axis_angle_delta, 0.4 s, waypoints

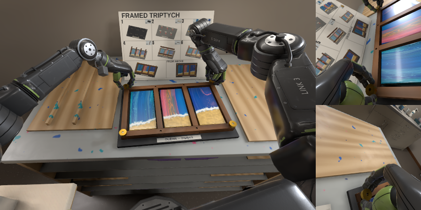R 531 -399 54, 0 0 -100, -83 -55 0, 20, tips 13 30 124, 24 64 126, 6 65 126, -9 40 59, -21 40 53. L 598 -16 55, 1 0 -100, -31 95 0, 19, tips 15 -29 124, 24 -63 125, 6 -64 125, -9 -40 60, -21 -40 54. Base. Head -16 50. Camera 100 -22 494, 62 -17 -77, -27 -96 0

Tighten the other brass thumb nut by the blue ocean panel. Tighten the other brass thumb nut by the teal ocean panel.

right position: 0.0 0.1 0.1; rotation: 0.00 -0.01 1.00 33.1; gripper: 2.6; thumb: 0.0 -0.3 0.0; index: 0.0 0.2 0.0; middle: 0.0 0.3 0.0; ring: 0.0 0.0 0.1; little: 0.1 0.0 0.0
left position: -0.1 0.0 0.0; rotation: 0.00 0.00 1.00 33.3; gripper: 2.6; thumb: 0.0 0.3 0.0; index: 0.0 -0.4 0.0; middle: 0.0 -0.5 0.0; ring: 0.0 0.0 0.1; little: 0.0 0.0 0.2
base: 0.0 0.0 0.0
head: 0.1 0.0
